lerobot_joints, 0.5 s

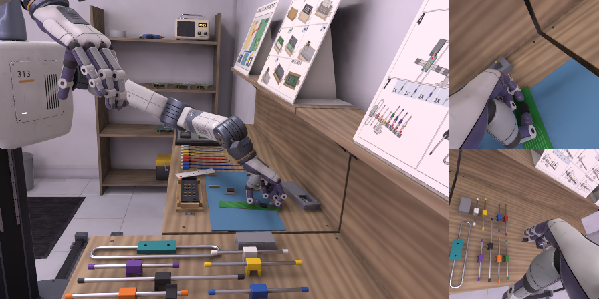R joints 99 55 -62 106 -104 98 -134, 542 -265 1115, 0 0 -100, 100 0 0, 96, tips 15 -12 123, 21 106 124, 4 106 125, -13 107 122, -28 104 102. L joints 64 23 -64 67 34 -69 65, 736 153 784, 4 -14 -99, -94 -34 1, 11, tips 18 -28 106, 17 -66 108, 6 -43 71, -10 -41 63, -21 -40 57. Torso joints 594. Base. Camera 960 -731 1210, -35 89 -28, 92 38 5
{"right_j1.pos": 98.7, "right_j2.pos": 55.3, "right_j3.pos": -61.9, "right_j4.pos": 105.9, "right_j5.pos": -104.0, "right_j6.pos": 98.2, "right_j7.pos": -134.3, "right_grip.pos": 100, "right_thumb_x.pos": 14.9, "right_thumb_y.pos": -12.0, "right_thumb_z.pos": 123.1, "right_index_x.pos": 21.1, "right_index_y.pos": 105.6, "right_index_z.pos": 124.2, "right_middle_x.pos": 3.9, "right_middle_y.pos": 106.3, "right_middle_z.pos": 125.3, "right_ring_x.pos": -12.5, "right_ring_y.pos": 106.7, "right_ring_z.pos": 121.6, "right_little_x.pos": -28.1, "right_little_y.pos": 104.4, "right_little_z.pos": 102.2, "left_j1.pos": 64.1, "left_j2.pos": 22.9, "left_j3.pos": -63.8, "left_j4.pos": 67.4, "left_j5.pos": 34.0, "left_j6.pos": -69.3, "left_j7.pos": 64.8, "left_grip.pos": 12, "left_thumb_x.pos": 17.5, "left_thumb_y.pos": -28.2, "left_thumb_z.pos": 106.0, "left_index_x.pos": 17.4, "left_index_y.pos": -65.6, "left_index_z.pos": 107.6, "left_middle_x.pos": 6.4, "left_middle_y.pos": -43.4, "left_middle_z.pos": 71.5, "left_ring_x.pos": -9.6, "left_ring_y.pos": -40.9, "left_ring_z.pos": 63.3, "left_little_x.pos": -21.2, "left_little_y.pos": -39.7, "left_little_z.pos": 57.3, "t1.pos": 594.2, "forward.pos": 0.0, "left.pos": 0.0, "turn_left.pos": 0.0}

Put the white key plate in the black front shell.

{"right_j1.pos": 98.6, "right_j2.pos": 55.3, "right_j3.pos": -61.9, "right_j4.pos": 106.0, "right_j5.pos": -104.1, "right_j6.pos": 98.1, "right_j7.pos": -134.2, "right_grip.pos": 100, "right_thumb_x.pos": 14.9, "right_thumb_y.pos": -12.0, "right_thumb_z.pos": 123.1, "right_index_x.pos": 21.1, "right_index_y.pos": 105.6, "right_index_z.pos": 124.3, "right_middle_x.pos": 3.9, "right_middle_y.pos": 106.3, "right_middle_z.pos": 125.3, "right_ring_x.pos": -12.6, "right_ring_y.pos": 106.7, "right_ring_z.pos": 121.6, "right_little_x.pos": -28.1, "right_little_y.pos": 104.3, "right_little_z.pos": 102.2, "left_j1.pos": 66.9, "left_j2.pos": 23.8, "left_j3.pos": -63.9, "left_j4.pos": 69.3, "left_j5.pos": 36.2, "left_j6.pos": -72.2, "left_j7.pos": 64.6, "left_grip.pos": 12, "left_thumb_x.pos": 17.5, "left_thumb_y.pos": -28.4, "left_thumb_z.pos": 105.9, "left_index_x.pos": 17.2, "left_index_y.pos": -65.8, "left_index_z.pos": 107.6, "left_middle_x.pos": 6.4, "left_middle_y.pos": -43.4, "left_middle_z.pos": 74.4, "left_ring_x.pos": -9.6, "left_ring_y.pos": -39.9, "left_ring_z.pos": 65.9, "left_little_x.pos": -21.2, "left_little_y.pos": -39.7, "left_little_z.pos": 59.3, "t1.pos": 594.9, "forward.pos": 0.0, "left.pos": 0.0, "turn_left.pos": 0.0}
